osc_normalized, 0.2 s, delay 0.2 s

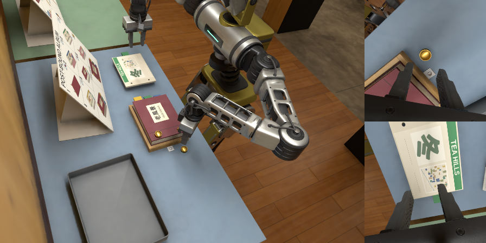R 307 -239 140, 0 0 -100, 100 -6 0, 40. L 323 243 86, 0 0 -100, 81 58 0, 38. Base. Camera 759 708 906, -42 -49 -76, -86 49 16

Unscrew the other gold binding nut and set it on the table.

[0.000, 0.000, 0.000, 0.000, 0.000, 0.000, 0.28, 0.102, -0.085, 0.005, 0.000, 0.000, -0.199, 0.31, 0.000, 0.000, 0.000]
